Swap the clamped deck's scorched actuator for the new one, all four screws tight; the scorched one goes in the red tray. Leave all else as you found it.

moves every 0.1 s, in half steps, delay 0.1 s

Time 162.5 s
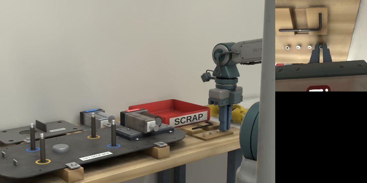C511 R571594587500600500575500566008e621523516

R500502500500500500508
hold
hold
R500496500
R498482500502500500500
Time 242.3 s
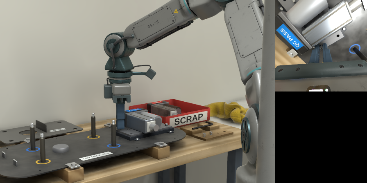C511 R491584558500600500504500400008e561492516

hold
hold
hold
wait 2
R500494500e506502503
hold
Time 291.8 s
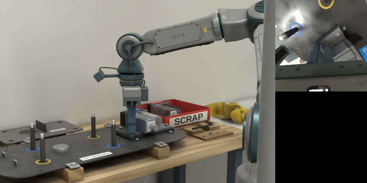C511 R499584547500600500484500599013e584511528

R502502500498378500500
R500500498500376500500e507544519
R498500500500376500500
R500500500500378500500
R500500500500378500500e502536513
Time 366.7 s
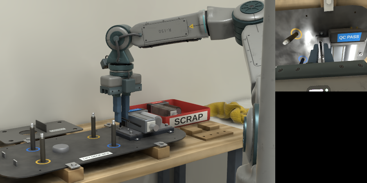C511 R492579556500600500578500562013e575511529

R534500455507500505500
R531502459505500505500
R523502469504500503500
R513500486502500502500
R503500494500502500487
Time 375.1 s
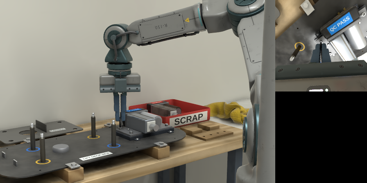C511 R491578557500600500599500510004e571505526

R500502500500500500509
hold
hold
R501500494502500500500
R503500480504500501500
R504500462506500501500e516484489
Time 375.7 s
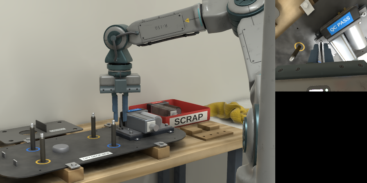C511 R491579557500600500599500511013e572505525

R505502446508500501500
R505504446508500501500
R504502454506500501500
R503502470
hold
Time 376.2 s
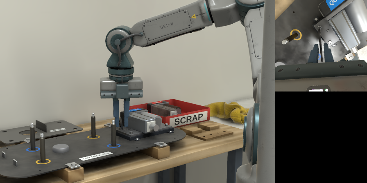C511 R492579545499600506599500510013e575498521

R496500497498506500487
R487498502494520499500
R481496503490536500500
R473496504487550502500
R468498507491558503500
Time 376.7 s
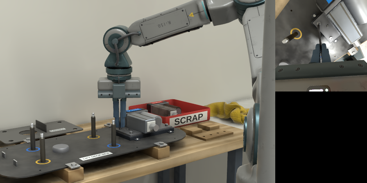C511 R491579543500600503600500497004e573498520

R464500510498560502500e468498499
R463502512502562502500
R465502516502562502500
R466502521502562502500
R467502525502564502500
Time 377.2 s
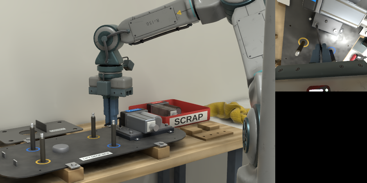C511 R485578545501600498586498449005e565497520

R469502527504564503500
R472502532504564503500
R474502532504558503500e480502499
R479502531506550503500
R483502528506536503500
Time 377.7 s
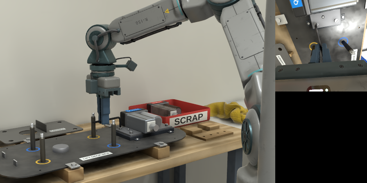C511 R480578549501600497550497413006e557496519

hold
hold
hold
R492502513504498503500
R495502507504488503500
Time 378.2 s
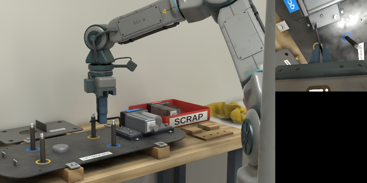C511 R479578551501600498538498408006e556496519

R498502502504476503500
R503502496504470503500
R505502493502472502500
R505502493502478500500
R503502494500486500500
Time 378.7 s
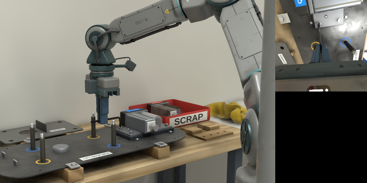C511 R479579550499600500557500418004e558496519

R500502498500494500510
R500502500500500502509
hold
R500498500500500500500
R502498502
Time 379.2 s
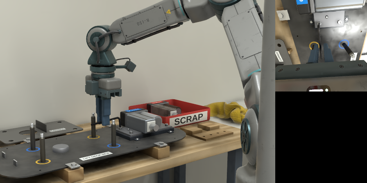C511 R480579549499600500561501421013e559496519

R509500508500500498500
R522500516503500496500
R534500526505500495500
R541498531505500493500e518500501
R538498529503500494500
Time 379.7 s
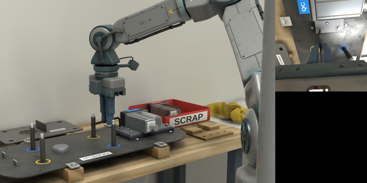C511 R484579552502600502562500421013e560495518

R529500523503500494500
R514500511
hold
hold
R500500500500500500487
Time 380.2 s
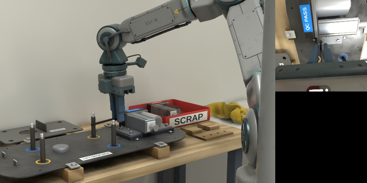C511 R490579557505600504562500421013e563495518

hold
hold
hold
R500496500
R500492500
R500486500
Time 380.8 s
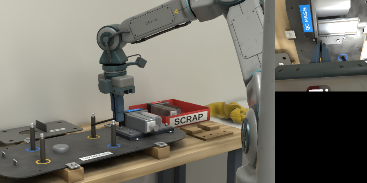C511 R490578557506600504562500421004e563495518

R500484500
R500486500500494500500
R500494500500482502500
R502500500498464502500
R502504500497446504500
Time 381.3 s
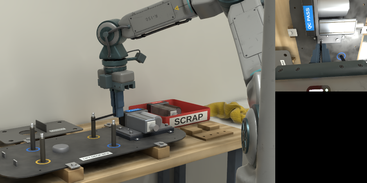C511 R490575557505600504566500425004e564494518

R502504500495432503500
R504504499495422503500e529528523
R502504498495418503500
R504504499496424501500
R502502498496438499500
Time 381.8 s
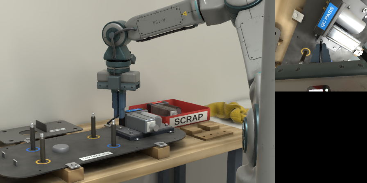C511 R491576557500600502597500478004e570500522

R502502500496456499500
R502502500498472500500
hold
hold
hold
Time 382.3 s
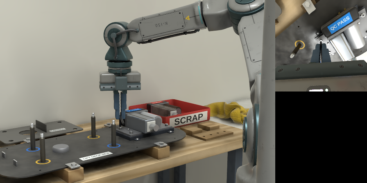C511 R491577557500600500599500514004e572504525

hold
R500502500
hold
R502504500
R500504500
R500504500
R500504500
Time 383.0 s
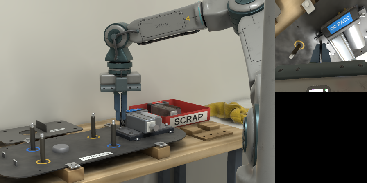C511 R491578557500600500599500514004e572504525

R500506500
hold
hold
R500502500500500502510
R500502500500500502509
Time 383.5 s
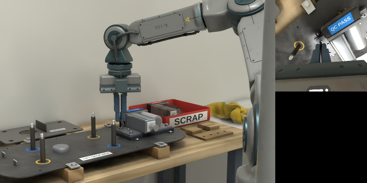C511 R491578557500600500599500514004e571504525

hold
hold
R500500498
R502500488502500500500e506498499
R505500472504500501500e512490492
R508502455506500501500e515476482
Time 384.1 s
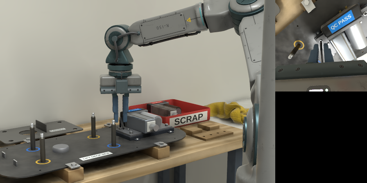C511 R491579555499600501599501514013e572504525

R507502444508500501500e517468474
R506502450508500501500e512472478
R506502465506500499500e507480483
R501500480
R499500492500502500487
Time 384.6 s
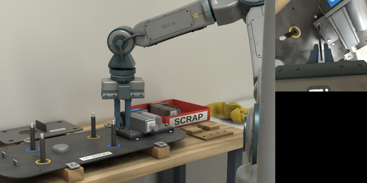C511 R493580544499600507599500514013e576498520

R492498499494514501500
R486498502490528500500
R477496504490542500500
R473498506490554500500
R466500508494560501500
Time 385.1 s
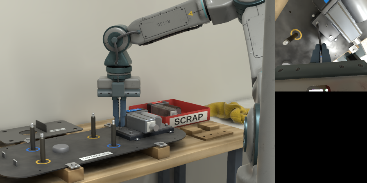C511 R491578543501600501600499491005e573497520

R458502511499562504500
R453502516503562505500e466496496
R454502521503562505500e466498498
R455502525505562505500e466498496
R459502530505562505500
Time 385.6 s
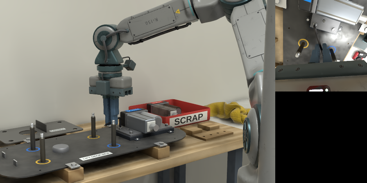C511 R485578545502600497582497443007e564496519

R462502532505564505500
R465502537505562505500
R471502538505554505500
R476502536507544505500
R478502531507528505500
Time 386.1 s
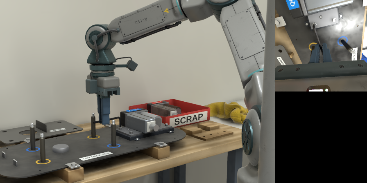C511 R480578549501600497547497412008e557496518

R483502526
R485502526
hold
hold
R488502520507496505500
R491502517507484505500
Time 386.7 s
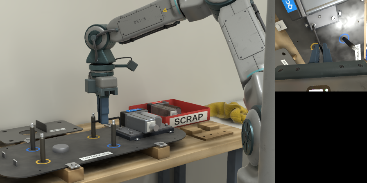C511 R480578549501600497542497409008e556496518

R497502508505468505500
R504504501506456503500
R507504495504460503500e519504505
R507504493502472500500
R505502497500484500500
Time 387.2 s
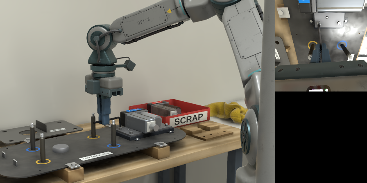C511 R480578548499600499568500427004e559496518

R502502500502494500509
R502502500
hold
hold
R502500502
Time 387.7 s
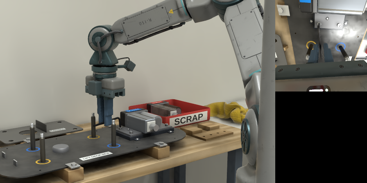C511 R481579548500600500571500430013e560496518

R509500510500500498500
R517498519503500496500
R530498529505500495500
R538498537507500495500
R535500534505500495500
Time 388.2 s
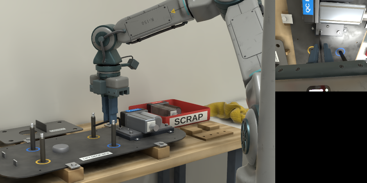C511 R486579552502600503571500430013e562495518

R526500525503500494500
R512500512
R503500505502500500500
hold
R500500500
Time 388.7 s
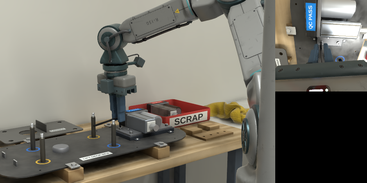C511 R490579557505600505571500430013e563495518

R500500500500500500487
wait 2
R500500500
hold
R500494500
R500488500
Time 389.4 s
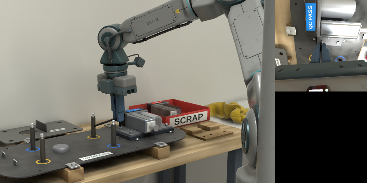C511 R490579557505600505571500430004e563495518

R500482500
R500482500500498500500
R500478500500486500500
R500470498500470500500e514500500
R505462495500448500500e526500502
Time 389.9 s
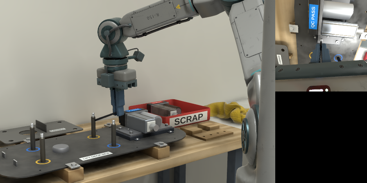C511 R490574557504600506576500435004e564494517

R512460488498428502500
R522470477496416501500
R528486468494410501500
R530502465492408501500e553522511
R530514467492408499500e550532519
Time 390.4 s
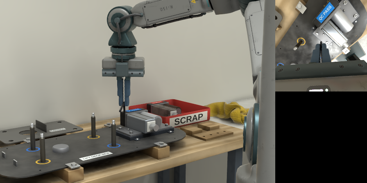C511 R495567551500600504600500500004e574494517

R524532476494412499500e538540527
R515544484496420499500e526542529
R506542491498438500500e514538525
R503532496500456500500
R500518498500478500500
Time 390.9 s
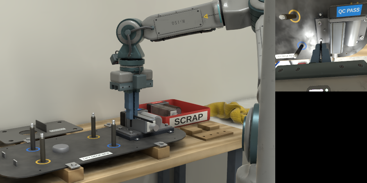C511 R499575547500600500577500564004e583503523

hold
R500500500500500500500
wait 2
R500500500
R500502500
hold
R500504500
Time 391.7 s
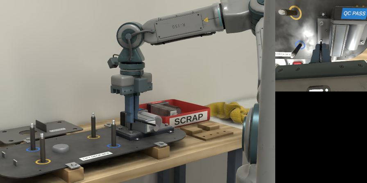C511 R499577547500600500573500568004e584505524

R500504500
R500504500
R500506500
R502506500
R500504500500498500500
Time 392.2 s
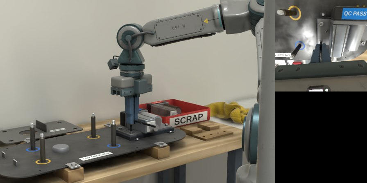C511 R499578547500600500573500568004e583506524

hold
hold
R500500500500500500510
R500500500500500500509
hold
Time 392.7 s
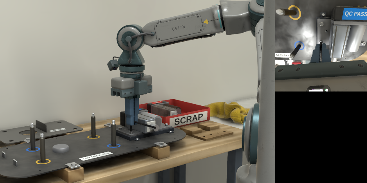C511 R499578547500600500572500569006e583506524

hold
R502500498
R510502490502500500500
R520502479504500503500
R530500467505500505500
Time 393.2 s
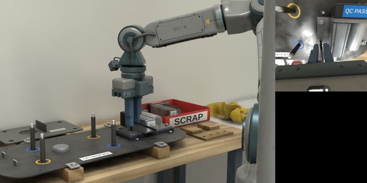C511 R501579545500600501572500569013e584505524

R537502460505500507500e553484475
R535502463505500505500e547488475
R527502474503500505500
R513502486
R503500494500504500487
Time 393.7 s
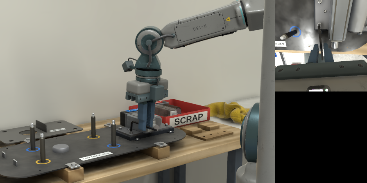C511 R509579537495600505572500569013e595502518

R494498497497514495500
R487496492493526495500
R481496491491540494500
R477496490491550494500
R475498490494554497500e464482498
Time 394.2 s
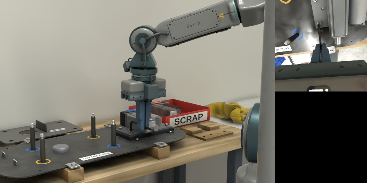C511 R506579535499600501586500551004e591499517

R473500491498554500500e468482495
R473500493500554500500e469480491
R472502495500556500500
R472502499500556502500
R471500501500554502500
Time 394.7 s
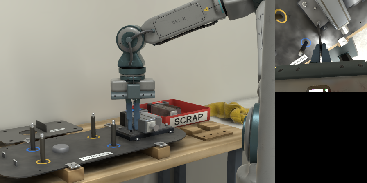C511 R500578533501600499600499504004e581493515

R471500505500556500500
R472502507502554500500
R476502508502548502500
R480500509502538502500e484496497
R487500506502522502500
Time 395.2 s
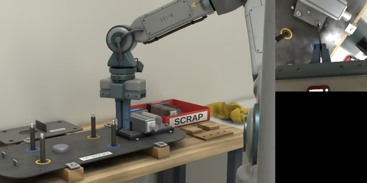C511 R494578534500600498592499460004e573489513

hold
hold
R500502500502494500500
R504502499502486500500
R509502497502480500500
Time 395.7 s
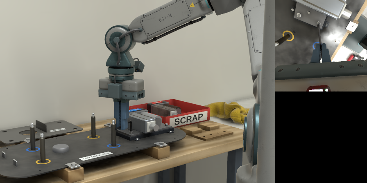C511 R493578534500600499591500458004e572489513

R509502497500480500500
R506502499500486500500
R502502498500494500510
R500502500500498500509
hold
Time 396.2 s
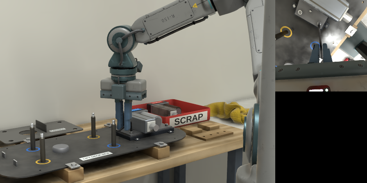C511 R494579534500600500595500468014e574490513

hold
R502498502
R504498511
R510500524504500499500
R515500541507500497500
R516498549509500497500
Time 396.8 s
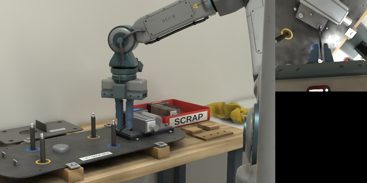C511 R495579536500600501595500469013e574490513

R515500545509500497500
R513500533
R507498517
R503500507502500500500
hold
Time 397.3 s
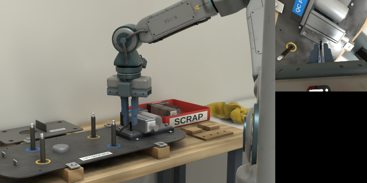C511 R498578546502600506595500469013e575491514

hold
R500500500500500500487
hold
hold
hold
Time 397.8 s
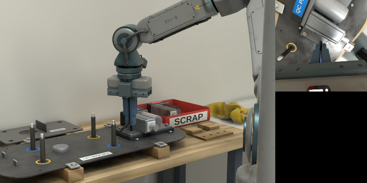C511 R498579546502600507595500469004e575491514

R500498500
R500494500
R500488500
R500482500
R500484500
R500492500500490500500
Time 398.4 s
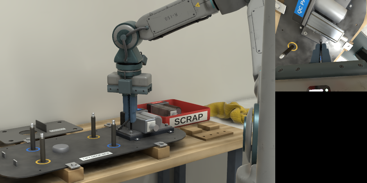C511 R498576546502600507595500469004e575490513

R500498500498474500500e512514512
R500502500496454499500
R502504502496438501500
R502504502494426501500
R504504503494418499500e523542532
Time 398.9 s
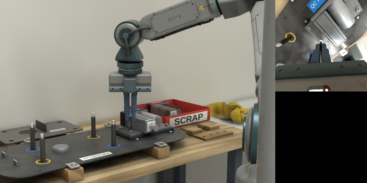C511 R499576546500600505600500506004e579493516

R502504502496420499500
R502504500496430499500
R502502500496448497500
R502502500498464498500
R500502500500482500500
